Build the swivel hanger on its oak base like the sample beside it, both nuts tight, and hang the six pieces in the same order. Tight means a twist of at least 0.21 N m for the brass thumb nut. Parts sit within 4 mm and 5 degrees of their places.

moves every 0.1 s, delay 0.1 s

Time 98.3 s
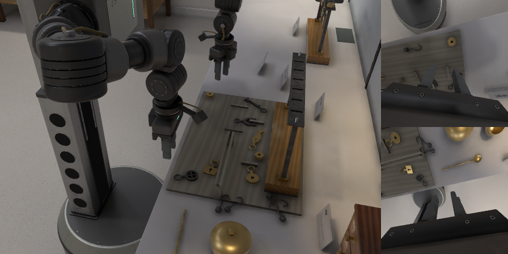C539 R485667435500600500477500403031e452577389 L526693567499600496560503580040e538600623

L483538520503490500500
L492529509
L498516502500499500500
hold
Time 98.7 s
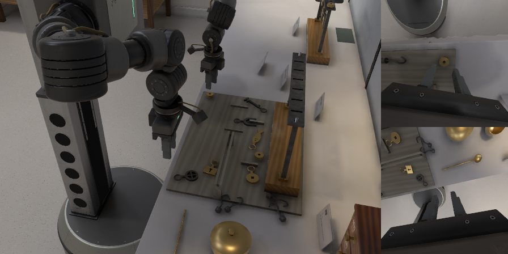C539 R485667435500600500477500403031e452577389 L519709576500600500548500588040e537613627

L500501500
hold
hold
hold
L500508500
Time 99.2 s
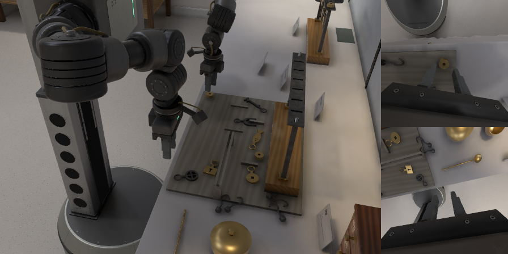C539 R485667435500600500477500403031e452577389 L519711576500600500548500588040e537614627

L499516500
L498520500
L498519500
L499515500
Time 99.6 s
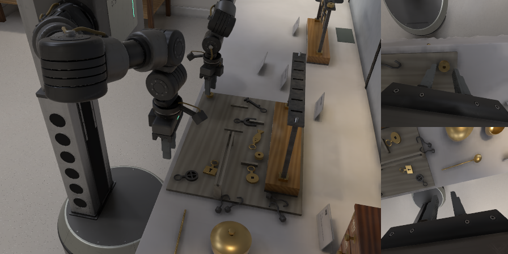C539 R485667435500600500477500403031e452577389 L518716576499600500547500588040e537618627

L500511500e500505497
Le501500498
hold
hold
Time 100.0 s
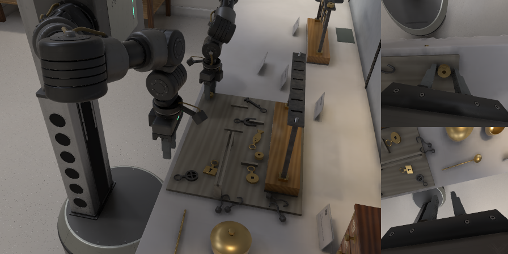C539 R485667435500600500477500403031e452577389 L518721576500600500548500588040e537621626

L500500500
L500500500500500500460
hold
hold
hold
